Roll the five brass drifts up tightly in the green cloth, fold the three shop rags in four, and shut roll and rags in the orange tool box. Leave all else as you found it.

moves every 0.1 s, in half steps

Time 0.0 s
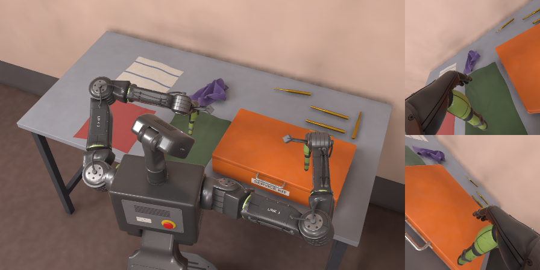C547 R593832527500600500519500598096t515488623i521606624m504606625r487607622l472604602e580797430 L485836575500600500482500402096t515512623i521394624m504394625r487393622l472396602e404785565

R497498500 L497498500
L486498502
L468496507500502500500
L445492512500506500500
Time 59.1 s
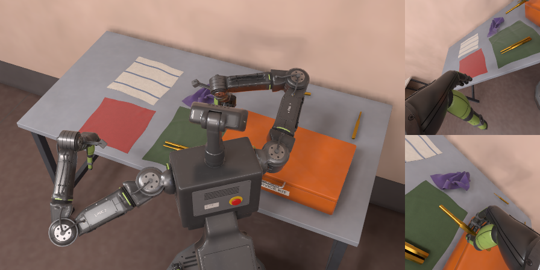C547 R511847598493598481535521591011t515535624i520561625m504559625r488557622l473558609e581793585 L394832528500600500491500400096t515512623i521394624m504394625r487393622l472396602e385827445

R408512484493496503500
R417514486493496503500
R429514487495496504500
R439516486495496504500
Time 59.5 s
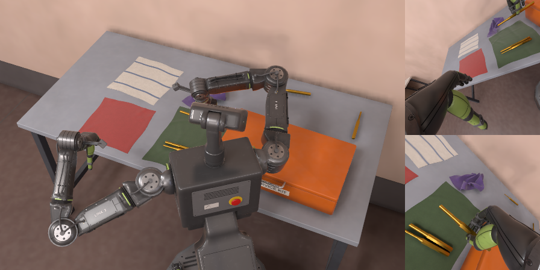C547 R494850595493597476533525591011t515535624i520561625m504559625r488557622l473558609e563794589 L394832528500600500491500400096t515512623i521394624m504394625r487393622l472396602e385828445

R452524485495496504500
R462534485495498504500
R469554485495500504500
R475572487495500504500e471536506
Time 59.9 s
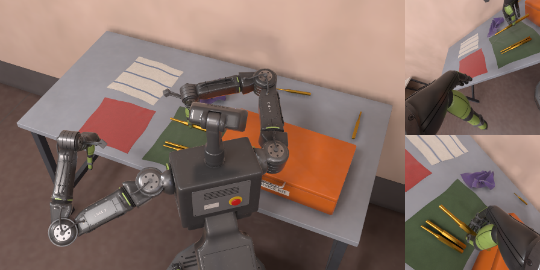C547 R483857592491596472530529591011t515535624i520561625m504559625r488557622l473558609e554799590 L394832528500600500491500400096t515512623i521394624m504394625r487393622l472396602e385828445

R481580489493500503500
R487572491
R495558494496500502500
R499540494
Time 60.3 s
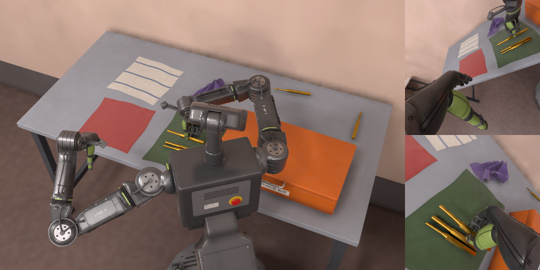C547 R478875590490594468530534589011t515535624i520561625m504559625r488557622l473558609e551808591 L394832528500600500491500400096t515512623i521394624m504394625r487393622l472396602e385828445

R502520497
Rt496518494m501492497
hold
hold
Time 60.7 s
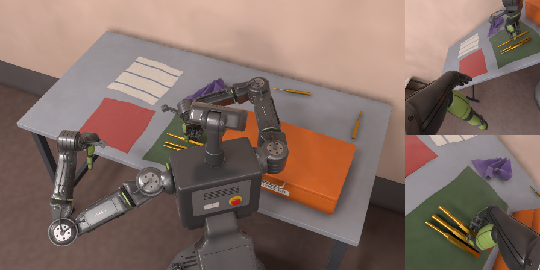C547 R478878589490594468530534589011t515534624i520561625m504559625r488557622l473558609e550810591 L394832528500600500491500400096t515512623i521394624m504394625r487393622l472396602e385828445

R500500500500498500500
R501504498500496500500
R501510498500494500500
R502512497500494500500
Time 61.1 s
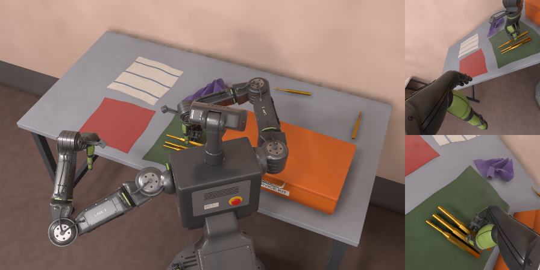C547 R478880589491594467527534590011t515534624i520561625m505559625r488557622l473558609e550811591 L394832528500600500491500400096t515512623i521394624m504394625r487393622l472396602e385828445

R501512496500494500500
R500510497
R501506498500496500500
R501504498
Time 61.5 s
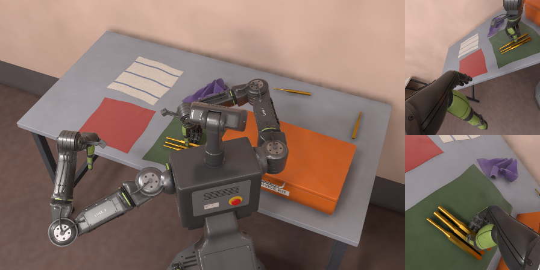C547 R478883589492594467524534591011t515534624i520561625m505559625r488557622l473558609e550812591 L394832528500600500491500400096t515512623i521394624m504394625r487393622l472396602e385828445

hold
Rt498519492i501492497
hold
hold
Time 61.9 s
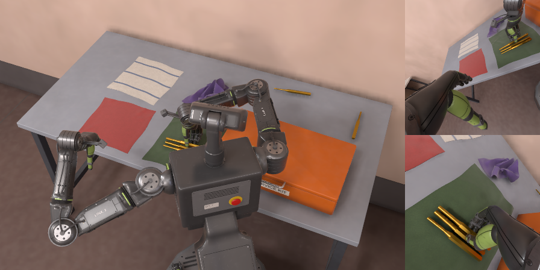C547 R478883589492594467524534591011t515534624i521561625m505559625r488557622l473558609e550812591 L394832528500600500491500400096t515512623i521394624m504394625r487393622l472396602e385828445

R503498500t498510497i499496499m500496498r500498499
Rt500500501i499500500m500499500r500499500
Rt500498500i499502500m500502500r500502500l500502500
Rt500496500i500504500m500504500r500504500l500505500
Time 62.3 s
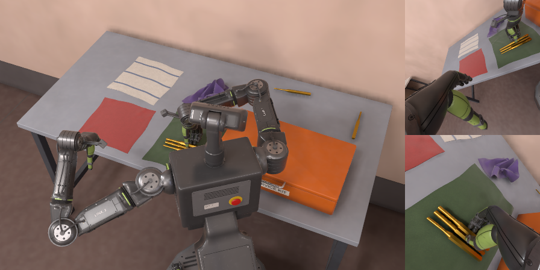C547 R478883589492594467524534591012t515533625i521561625m505559625r488557622l473559609e550812591 L394832528500600500491500400096t515512623i521394624m504394625r487393622l472396602e385828445

Rt500492500i500506500m500508500r500509500l500508500
Rt500494500i500504500r500509500l500509500
Ri500502501l500507500
hold
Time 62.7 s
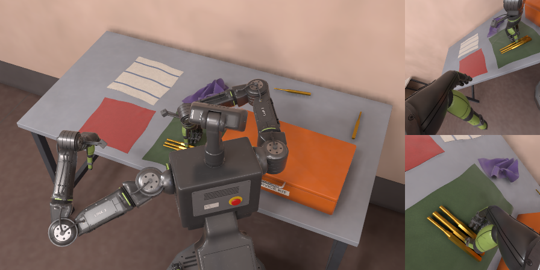C547 R478883589492594467524534591025t515527624i521567625m505567625r488567622l473568609e550812591 L394832528500600500491500400096t515512623i521394624m504394625r487393622l472396602e385828445

hold
hold
hold
R503478500t500496500i500504500m499504500r500504500l500504500
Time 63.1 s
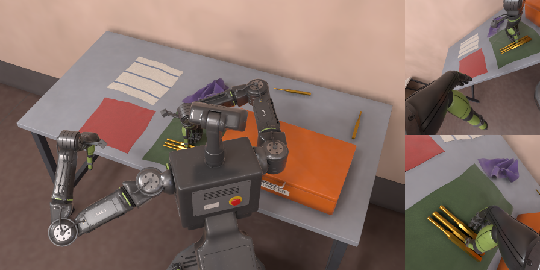C547 R478883589492594467524534591026t515527624i521567626m505567625r488568622l473570609e550812591 L394832528500600500491500400096t515512623i521394624m504394625r487393622l472396602e385828445

R503456500e506472499
R506434499504502501500e501454496
R511420498507506497500m500501500
R528412498510510497500
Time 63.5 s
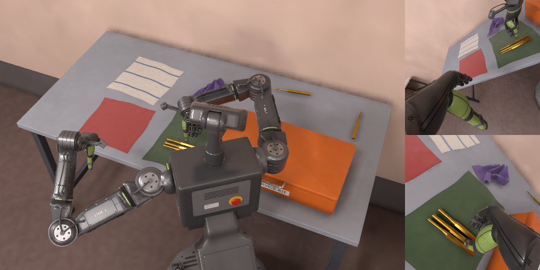C547 R479870589492595470526531591033t515523624i521571626m504571625r488572622l473573609e551804591 L394832528500600500491500400096t515512623i521394624m504394625r487393622l472396602e385828445

R547412496512512496500
R566420497515514496500
R574432499515514493500
R574452503512514494500e548454485
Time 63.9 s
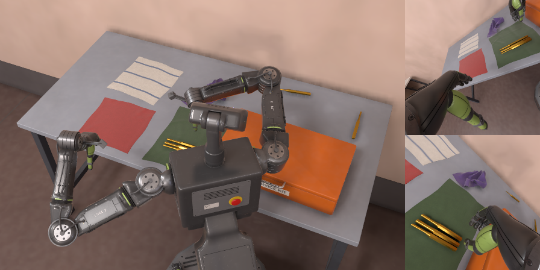C547 R491853589492598481536521591033t515523624i521571626m504571625r488572622l473574609e560793589 L394832528500600500491500400096t515512623i521394624m504394625r487393622l472396602e385827445

R574472506509514494500e549450478
R576482510508516496500e554462479
R577486515506518495500
R581488520503518495500e561482479
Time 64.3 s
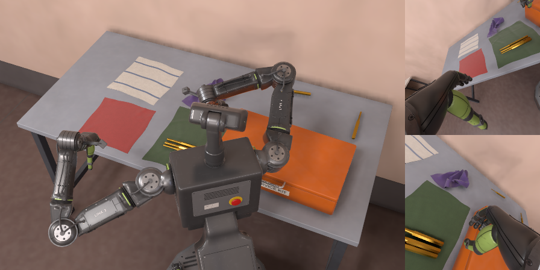C547 R507849591494599488547514587033t515523624i521571626m504571625r488572622l473574609e573786585 L394832528500600500491500400096t515512623i521394624m504394625r487393622l472396602e385828445

R586490527505516496500e567476471
R590490529506516495500e571486472
R591490527506516495500e570502473
R593492528505516496500e572510470
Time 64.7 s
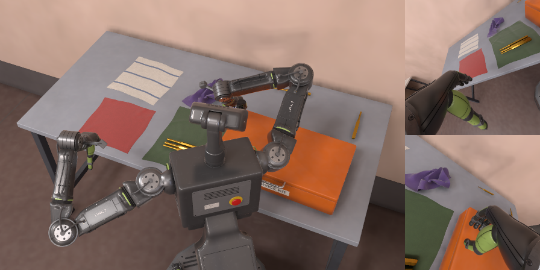C547 R526847597495600492558509581033t515523624i521571626m504571625r488572622l473574609e588784579 L394832528500600500491500400096t515512623i521394624m504394625r487393622l472396602e385828445

R593492531505518496500
R593494531506518495500
R594496530506516495500
R592496526506516495500
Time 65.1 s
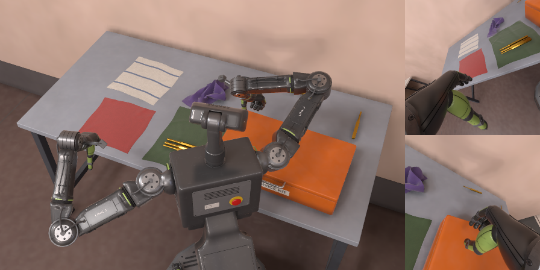C547 R546846603497600497568504573033t515523624i521571626m504571625r488572622l473574609e604788571 L394832528500600500491500400096t515512623i521394624m504394625r487393622l472396602e385828445

R592496523506518495500
R591498520505518496500e554524458
R591498517502518497500e553526456
R593498514501520498500e548530456
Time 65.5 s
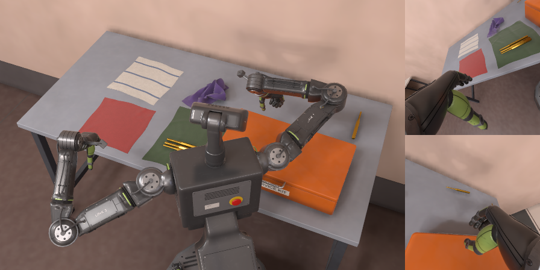C547 R566845608500600500577500564033t515523624i521571626m504571625r488572622l473574609e617794562 L394832528500600500491500400096t515512623i521394624m504394625r487393622l472396602e385828445

R596500514500522500500e547534455
R598502513500522500500e543536452
R601502513501520498500
R601502513501520498500
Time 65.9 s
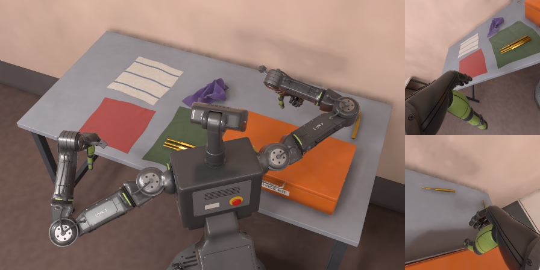C547 R587846610500600500586500551033t515523624i521571626m504571625r488572622l473574609e626802552 L394832528500600500491500400096t515512623i521394624m504394625r487393622l472396602e385828445

R602502511501522498500
R601504510501522498500
R601504510500520500500
R601504510500520500500
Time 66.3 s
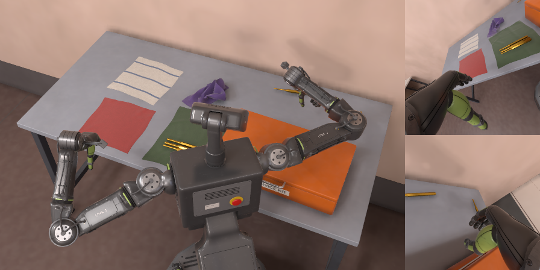C547 R607847612500600500592500538033t515523624i521571626m504571625r488572622l473574609e632810543 L394832528500600500491500400096t515512623i521394624m504394625r487393622l472396602e385828445

R599504509501520498500
R597506507501522498500
R593506507501522498500
R589506506501520498500
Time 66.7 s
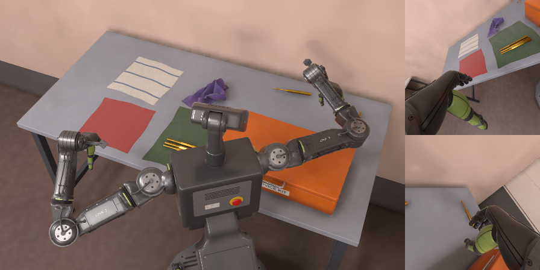C547 R631848614500600500598500521033t515523624i521571626m504571625r488572622l473574609e634814539 L394832528500600500491500400096t515512623i521394624m504394625r487393622l472396602e385828445

R584508505501520498500
R581510506500522500500
R576510507500520500500
R569510507501520498500
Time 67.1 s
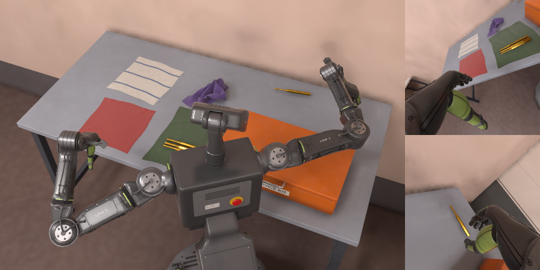C547 R649851614499600500600501506033t515523624i521571626m504571625r488572622l473574609e634815539 L394832528500600500491500400096t515512623i521394624m504394625r487393622l472396602e385828445

R563512505500522497500
R554518504500524497500
R547528506501526498500
R543552506501528498500e486486527
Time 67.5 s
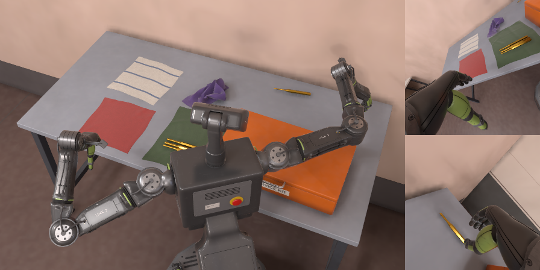C547 R661854615500600499600500491033t515523624i521571626m504571625r488572622l473574609e632813542 L394832528500600500491500400096t515512623i521394624m504394625r487393622l472396602e385828445

R538572505500530500500
R531576505500528500500
R523574502500524500500
R516556502501518498500
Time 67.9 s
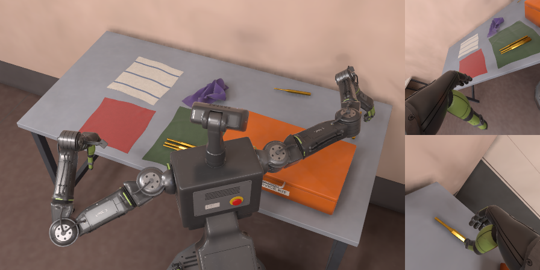C547 R669871616500600499595500468033t515523624i521571626m504571625r488572622l473574609e628811550 L394832528500600500491500400096t515512623i521394624m504394625r487393622l472396602e385828445

R509538501501512498500
R502518501
R500504500500502500500
R500498500
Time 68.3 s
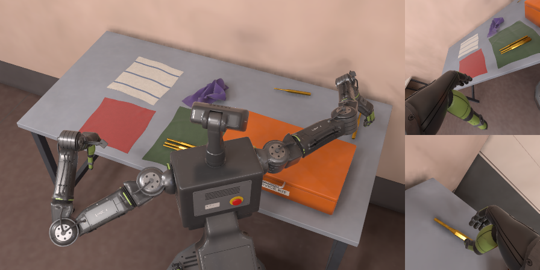C547 R671877616500600500593500463033t515523624i521571626m504571625r488572622l473574609e627812553 L394832528500600500491500400096t515512623i521394624m504394625r487393622l472396602e385828445

hold
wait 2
R497498500
R494498501
hold
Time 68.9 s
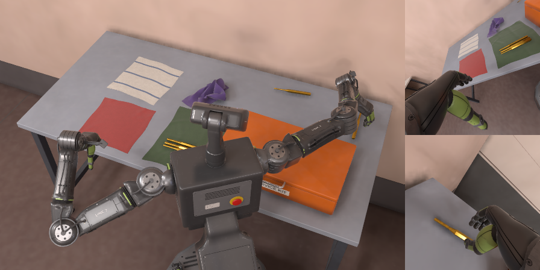C547 R670877616500600500593500463033t515523624i521571626m504571625r488572622l473574609e627812553 L394832528500600500491500400096t515512623i521394624m504394625r487393622l472396602e385828445

hold
hold
R497502498
R495508497
R491512496
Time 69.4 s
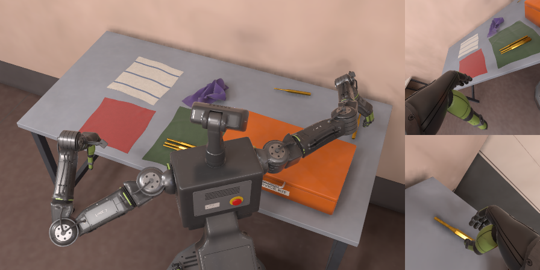C547 R670878616500600500593500463033t515523624i521571626m504571625r488572622l473574609e627813553 L394832528500600500491500400096t515512623i521394624m504394625r487393622l472396602e385828445

R488516496
R491518496
R494520498
R496520499
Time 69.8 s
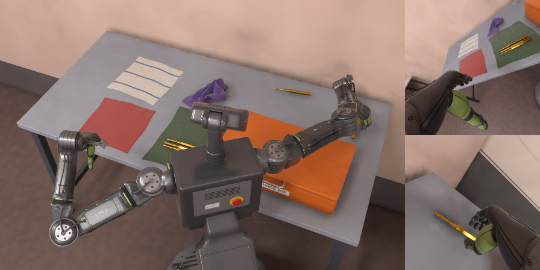C547 R668882615500600500593500463033t515523624i521571626m504571625r488572622l473574609e627814553 L394832528500600500491500400096t515512623i521394624m504394625r487393622l472396602e385828445

R497518500
R497516500
R497514500
R499512502
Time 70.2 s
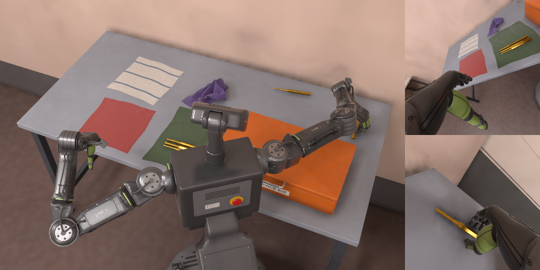C547 R668886615500600500593500463033t515523624i521571626m504571625r488572622l473574609e627814554 L394832528500600500491500400096t515512623i521394624m504394625r487393622l472396602e385828445

R500508500
hold
Ri500501500
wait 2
Rt500504500i500495500m500495500r500494500l500495500
